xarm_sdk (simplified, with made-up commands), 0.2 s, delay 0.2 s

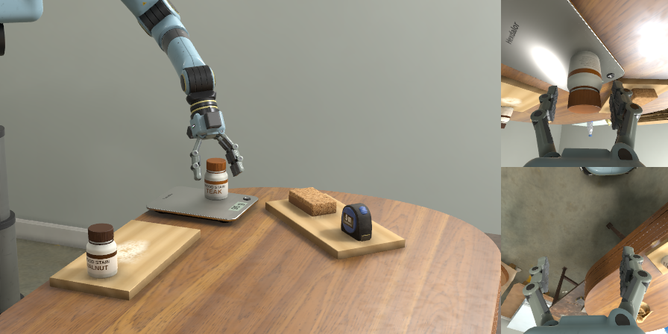R 515 -241 400, 0 0 -100, 0 100 0, 104. L 364 473 256, 51 1 -86, 0 100 1, 82. Camera 2042 -255 828, -86 42 -29, 43 90 1
right.set_servo_cartesian([514.9, -241.0, 399.8, -180.0, 0.0, 180.0])
right.set_gripper_position(850)
left.set_servo_cartesian([364.2, 472.8, 255.6, 179.0, 30.4, 179.4])
left.set_gripper_position(670)

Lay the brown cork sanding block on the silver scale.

right.set_servo_cartesian([515.1, -241.1, 399.7, -180.0, 0.0, 180.0])
left.set_servo_cartesian([398.8, 514.0, 313.0, 179.1, 30.2, 179.4])
left.set_gripper_position(783)
